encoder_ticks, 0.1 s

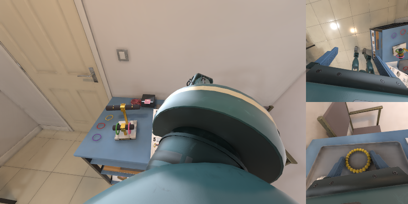R joints 40 78 -117 63 -108 60 155, 37 -729 19, -66 -48 -58, -59 81 0, 77. L joints 110 32 -80 68 99 -115 40, 527 218 500, 0 0 -100, 0 -100 0, 110. Torso joints 486. Base. Head -59 40. Camera 73 -73 644, 39 -66 -64, -86 -51 0
2507,2931,715,2764,814,2732,3807,77,3298,2409,1141,2821,3172,737,2501,110,486,0,0,2048,1374,2498

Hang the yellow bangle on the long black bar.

2507,2933,716,2766,814,2731,3808,68,3298,2408,1141,2821,3172,736,2501,110,486,0,0,2048,1376,2498
